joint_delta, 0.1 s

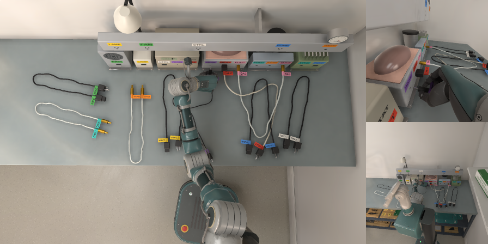R joints 17 22 63 79 -58 -92 114, 166 -720 892, -9 -55 -83, -99 0 11, 4, tips 21 32 124, 19 56 126, 7 45 62, -10 43 56, -22 42 51. Torso joints 759. Base. Camera 224 -318 2125, 2 -13 -99, -98 -18 0

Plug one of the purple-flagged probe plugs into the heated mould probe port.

R500499500502501501499496t499517494i500482492m500500500r500500500l501499500 B500500500
